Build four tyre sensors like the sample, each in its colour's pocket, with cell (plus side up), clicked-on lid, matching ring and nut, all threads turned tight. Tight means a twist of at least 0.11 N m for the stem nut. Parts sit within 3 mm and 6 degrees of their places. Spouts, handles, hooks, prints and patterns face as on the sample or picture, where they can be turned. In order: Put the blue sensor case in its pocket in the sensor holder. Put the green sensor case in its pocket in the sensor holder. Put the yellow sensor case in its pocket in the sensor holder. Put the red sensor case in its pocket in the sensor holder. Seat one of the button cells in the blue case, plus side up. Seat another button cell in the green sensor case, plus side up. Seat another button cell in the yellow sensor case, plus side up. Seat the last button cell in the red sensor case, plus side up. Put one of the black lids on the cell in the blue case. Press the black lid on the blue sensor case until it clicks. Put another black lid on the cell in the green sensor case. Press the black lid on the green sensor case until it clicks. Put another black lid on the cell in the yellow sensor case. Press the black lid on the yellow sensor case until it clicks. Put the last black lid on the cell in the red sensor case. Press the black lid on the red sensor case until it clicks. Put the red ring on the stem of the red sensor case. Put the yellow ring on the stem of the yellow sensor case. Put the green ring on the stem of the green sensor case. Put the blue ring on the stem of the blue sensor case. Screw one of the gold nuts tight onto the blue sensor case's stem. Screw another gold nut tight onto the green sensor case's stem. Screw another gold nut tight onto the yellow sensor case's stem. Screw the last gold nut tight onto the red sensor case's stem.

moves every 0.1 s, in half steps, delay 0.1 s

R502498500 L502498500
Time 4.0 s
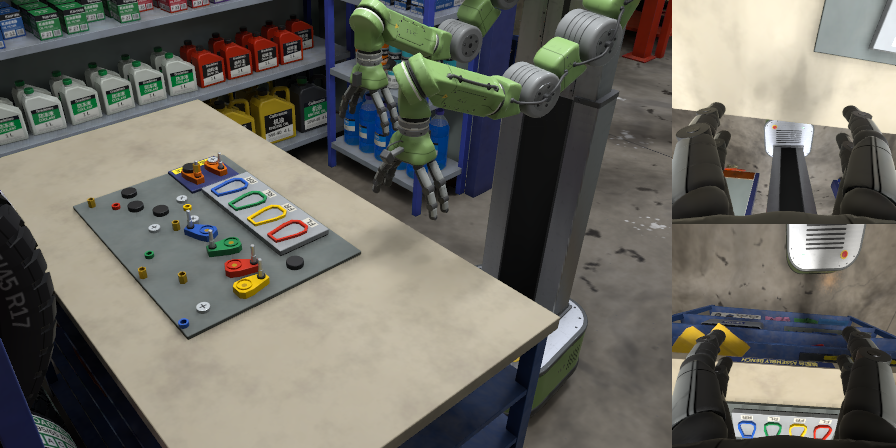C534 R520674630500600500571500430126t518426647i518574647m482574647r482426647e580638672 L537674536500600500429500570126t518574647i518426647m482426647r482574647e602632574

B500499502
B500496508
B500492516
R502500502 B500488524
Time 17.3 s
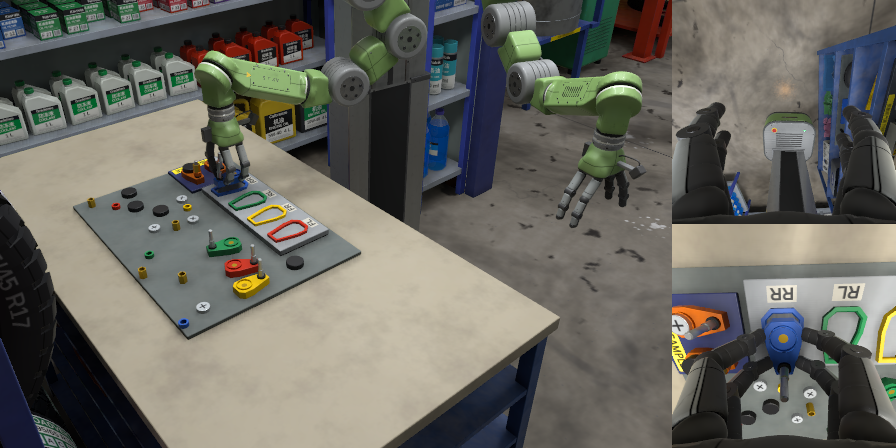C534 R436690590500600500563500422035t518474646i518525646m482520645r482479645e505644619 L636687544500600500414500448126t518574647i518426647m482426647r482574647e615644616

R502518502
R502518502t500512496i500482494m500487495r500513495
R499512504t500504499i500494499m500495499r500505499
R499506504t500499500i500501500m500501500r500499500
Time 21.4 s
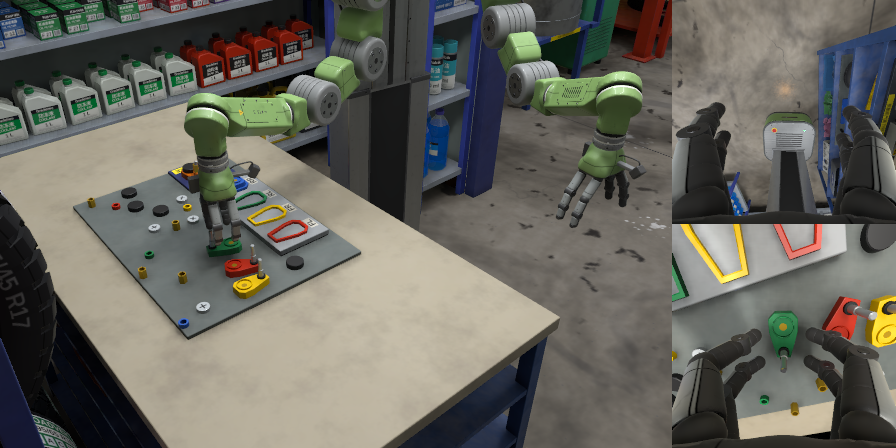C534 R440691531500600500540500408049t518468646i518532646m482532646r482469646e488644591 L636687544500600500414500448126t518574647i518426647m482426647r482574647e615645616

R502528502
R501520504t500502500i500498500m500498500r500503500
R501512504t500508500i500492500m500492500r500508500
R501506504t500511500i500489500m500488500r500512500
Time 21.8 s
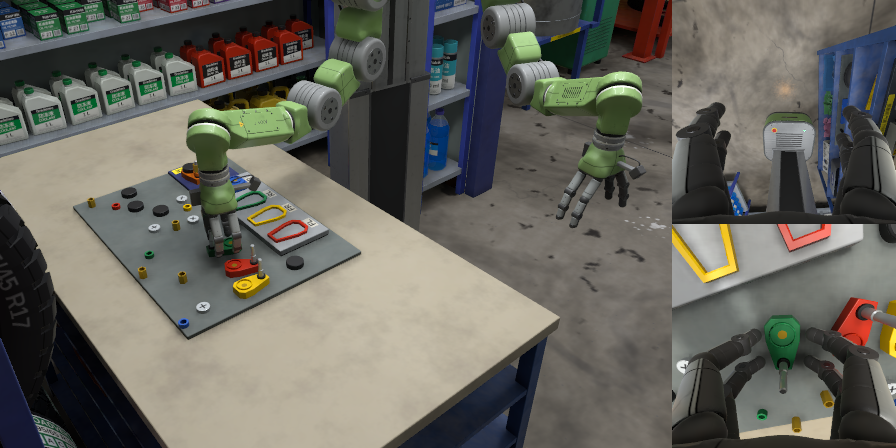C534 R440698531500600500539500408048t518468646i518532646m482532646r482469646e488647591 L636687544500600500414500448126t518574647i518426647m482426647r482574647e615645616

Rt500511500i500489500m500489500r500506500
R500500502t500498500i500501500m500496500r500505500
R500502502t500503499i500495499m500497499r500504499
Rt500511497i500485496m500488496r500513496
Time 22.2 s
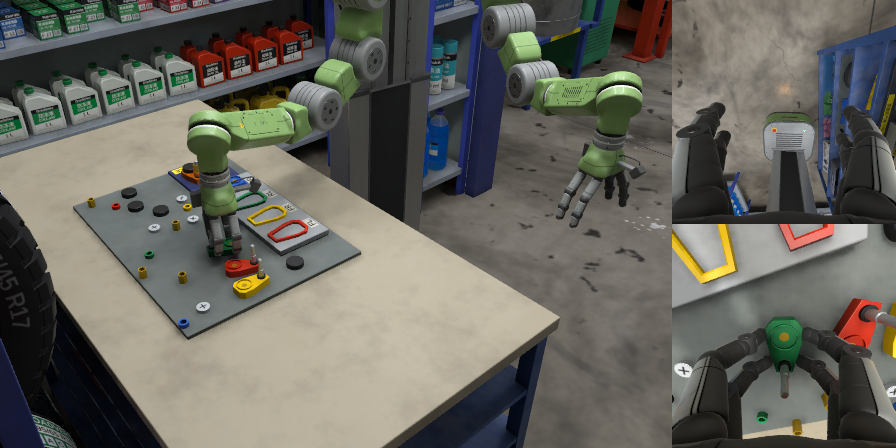C534 R440698531500600500539500408038t518474647i518527647m482522647r482478647e488647591 L636687544500600500414500448126t518574647i518426647m482426647r482574647e615645616

R501500504t500518494i500476492m500480492r500521492
R504494513500498500500t500520493i500473490m500477491r500523490
R505484525500494500500t500519493
R510468547500490500500r500522491
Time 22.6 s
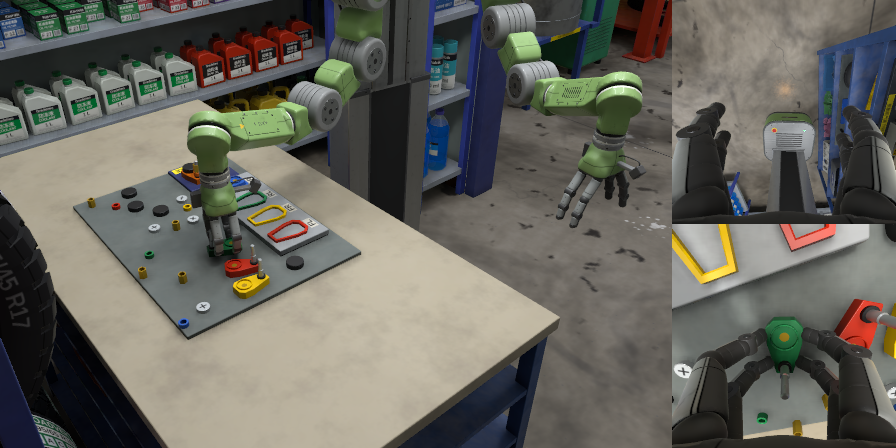C534 R440698532500600500539500408035t519475646i518527646m482521646r482480646e488647592 L636687544500600500414500448126t518574647i518426647m482426647r482574647e615645616

R514454568500488500500t500518494
R516448590500484500500
R518450603500482500500
R520462610500480498500
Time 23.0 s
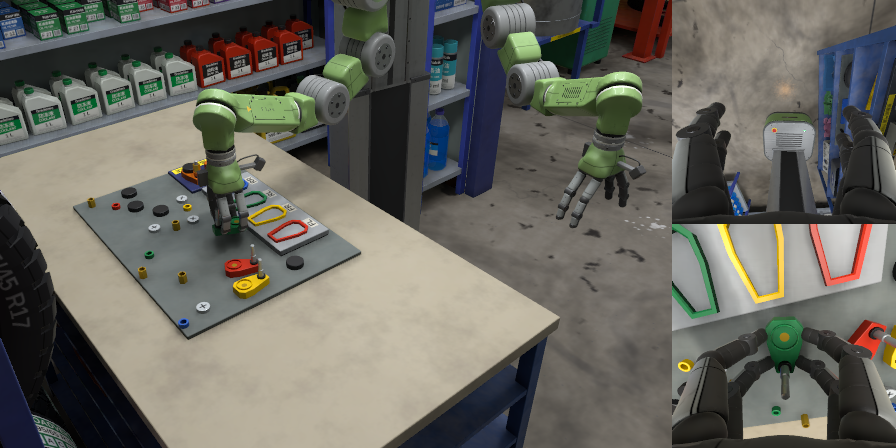C534 R443691545499600500547500412035t519475646i518527646m482520646r482481646e493646601 L636687544500600500414500448126t518574647i518426647m482426647r482574647e615645616

R521478608502480498500
R517496595502482498500
R514510580502486500500
R509518559502490500500
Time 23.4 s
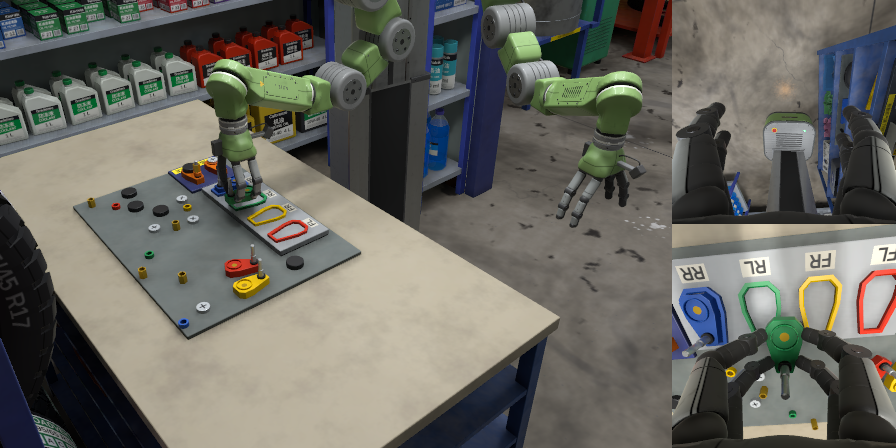C534 R447686567500600499560499420035t519475646i518527646m482520646r482481646e505645616 L636687544500600500414500448126t518574647i518426647m482426647r482574647e615645616

R507518538502494498500
R503512519502496498500t500513496i500480494m500485495r500514495
hold
hold
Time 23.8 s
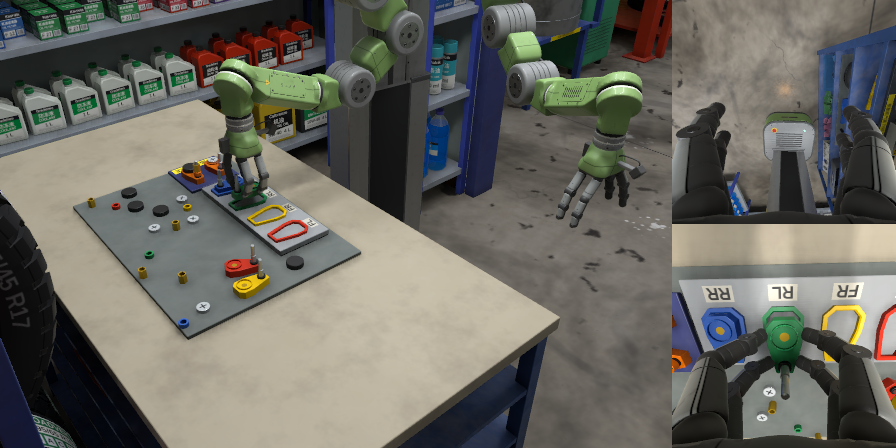C534 R448689574500600500563500422035t519475646i518527646m482521646r482481646e508646619 L636687544500600500414500448126t518574647i518426647m482426647r482574647e615645616

hold
R502504502
R502510502
R501514504
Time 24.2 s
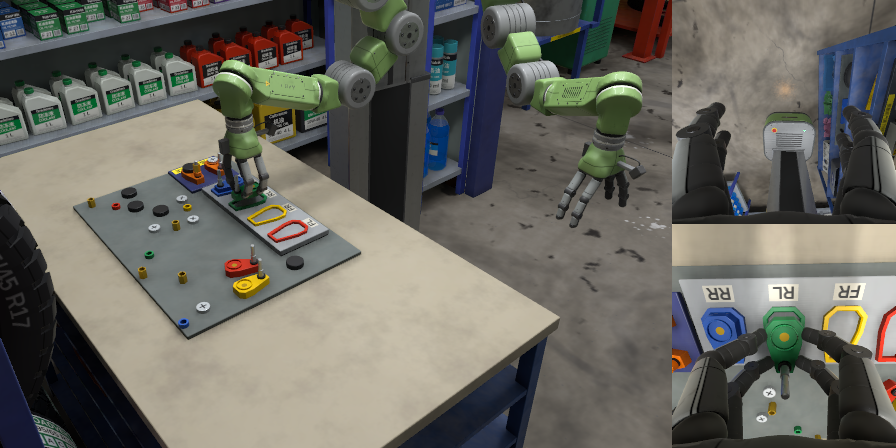C534 R448690574500600500563500422036t519475646i518527647m482521646r482480646e508646619 L636687544500600500414500448126t518574647i518426647m482426647r482574647e615645616

R499516504
R500516502
R502514502t500510498i500485496m500489497r500511497e504500503
R502508502t500503499i500495499m500496499r500504499
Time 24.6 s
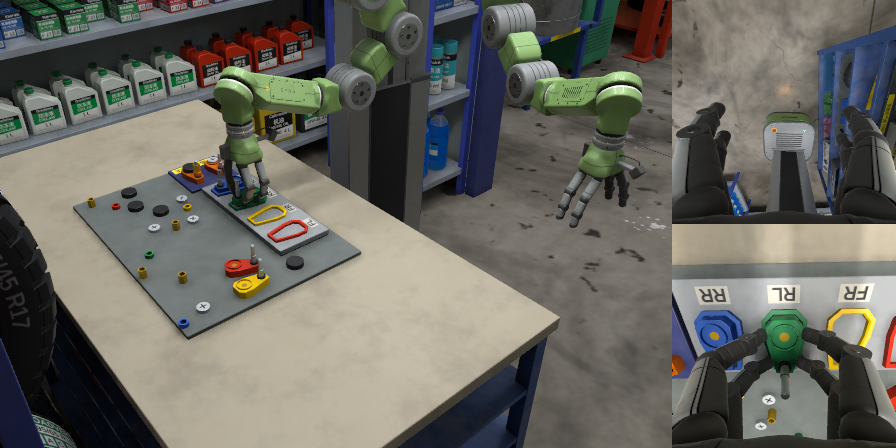C534 R448693574500600500563500422036t519475646i518527647m482521646r482480646e508648619 L636687544500600500414500448126t518574647i518426647m482426647r482574647e615645616

R501504504t500499500i500501500m500501500r500499500
Rm500501500
R502500502t500499500i500502500m500502500r500499500
Rt500498500i500503501m500502500r500498500
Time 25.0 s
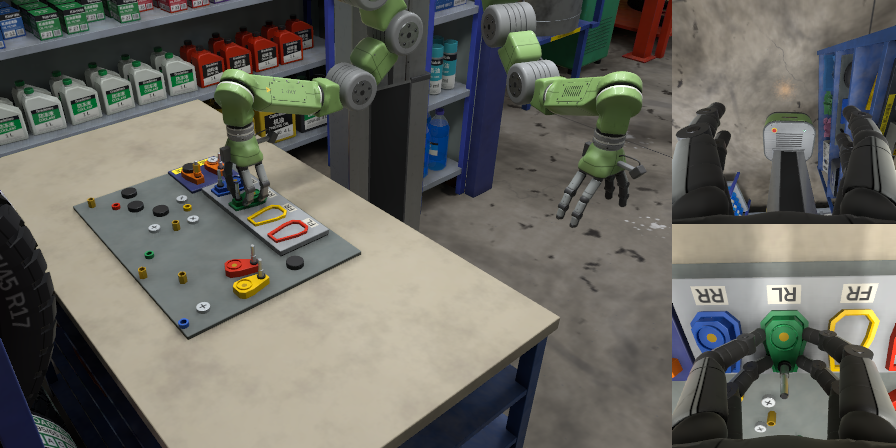C534 R448694574500600500563500422039t519473647i518528646m482522646r482478646e508647619 L636687544500600500414500448126t518574647i518426647m482426647r482574647e615645616

Rt500495500i500506500m500508500r500493500
R500500502t500494500i500508500m500508500r500489500
Rt500497500i500508500m500507500r500491500
Ri500502500r500495500
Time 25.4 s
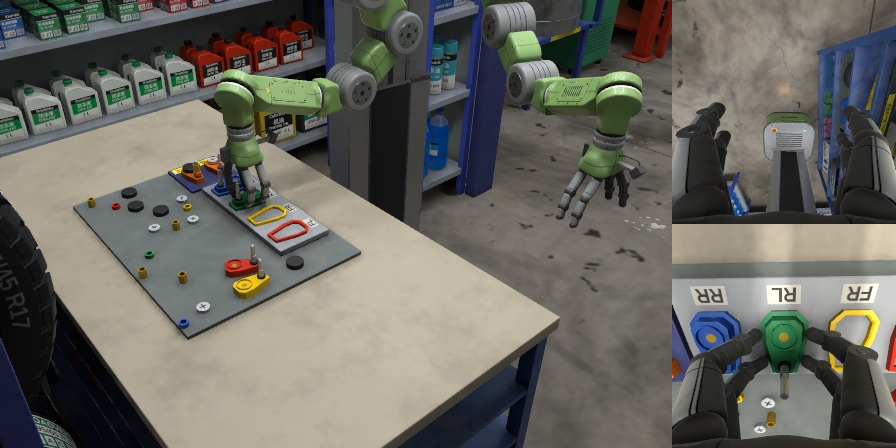C534 R448694574500600500563500422051t519467647i518535646m482530646r482469646e508648619 L636687544500600500414500448126t518574647i518426647m482426647r482574647e615645616

R502492502i500498500r500499500
R502482502i500497500
R502468502
R500456502
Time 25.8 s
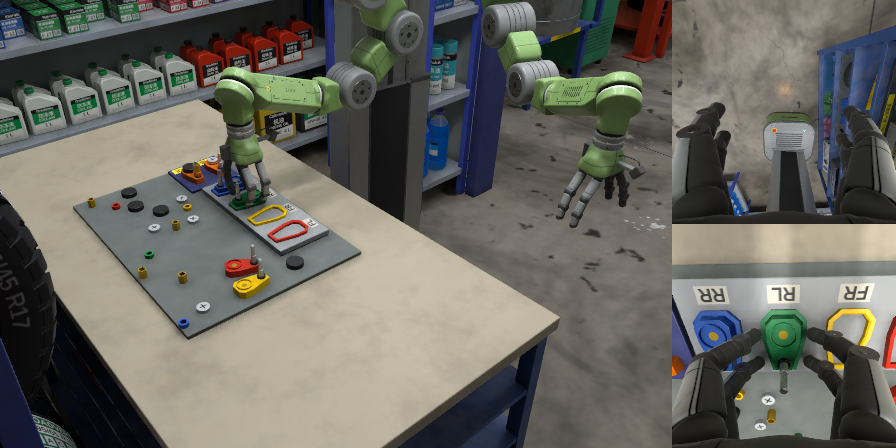C534 R448692574500600500563500422050t519468647i518533646m482531646r482468646e508647619 L636687544500600500414500448126t518574647i518426647m482426647r482574647e615645616

R501444492i500499500
R504434476
R507430452
R510430427
